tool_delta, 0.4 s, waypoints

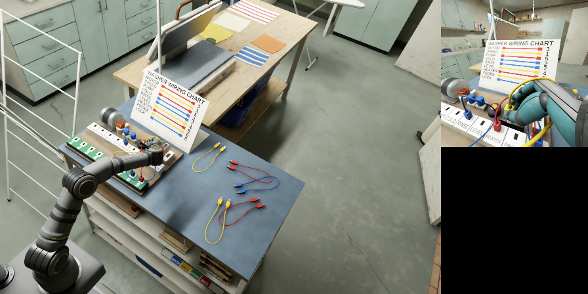R -207 1097 992, -60 69 41, 55 -2 84, 9, tips 12 27 104, 17 49 105, 4 49 104. Base. Camera 2156, 9 73 68, 99 -12 0

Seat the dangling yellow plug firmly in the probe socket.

R471507516498500502491t501511497i500493498m500497499 B500500500
